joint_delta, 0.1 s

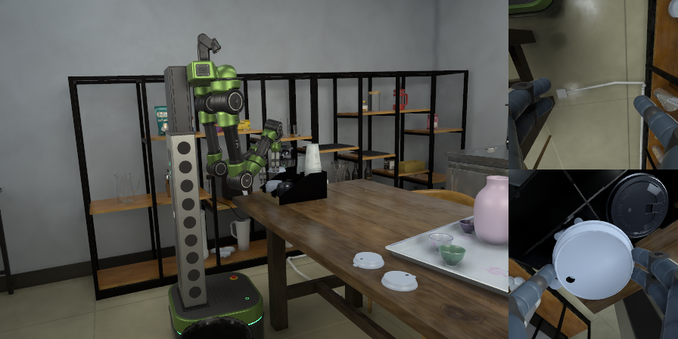R joints -26 2 137 23 -105 156, 390 -30 930, 0 -1 -100, -47 -88 1, 78, tips 0 -48 146, 12 47 147, -12 47 147. L joints 16 -1 113 -36 -91 -123, 444 390 784, 0 0 -100, 17 98 0, 88, tips 0 53 146, 12 -52 147, -12 -52 147. Torso joints 549. Base. Camera -363 -1942 1276, 31 94 -17, 95 -32 -5

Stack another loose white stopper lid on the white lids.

R464481470496550492486t500508500i500492500m500493500 L500500500500500500501t500500500i500500500m500500500 B500500500
